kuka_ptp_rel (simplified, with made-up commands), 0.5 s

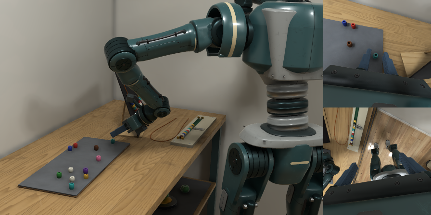R joints 97 4 -73 110 103 -104 108, 284 49 361, 0 0 -100, 0 -100 0, 110. L joints -8 80 -51 120 -10 -79 -47, 290 506 54, 46 67 -58, 82 -57 -1, 31. Torso joints 495. Base. Camera -1216 732 601, 93 -24 -28, -24 -97 4

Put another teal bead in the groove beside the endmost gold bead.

R: PTP_REL {A1 0.01, A2 -0.07, A3 -0.02, A4 -0.08, A5 -0.01, A6 -0.01, A7 -0.01}
L: PTP_REL {A1 0.19, A2 -2.58, A3 -0.36, A4 -3.48, A5 -1.40, A6 1.54, A7 -0.32}
